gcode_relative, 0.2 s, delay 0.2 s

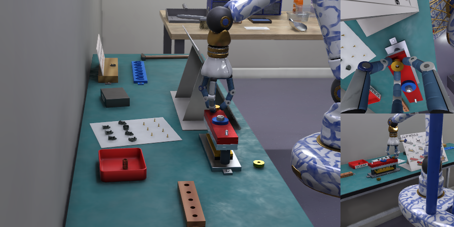R 459 -63 113, 0 0 -100, -49 87 0, 28, tips 0 -21 147, 19 11 147, -19 11 147. Base. Camera 948 1368 623, -23 -91 -34, -97 23 2

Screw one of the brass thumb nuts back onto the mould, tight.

G91 G1 X-0.2 Y0.4 Z-0.3 A0.0 B0.0 C-25.5 S8.6
M100 (thumb) 0.0 4.0 -1.4
M100 (index) -6.2 -2.3 -3.3
M100 (middle) 5.9 -3.9 -3.2
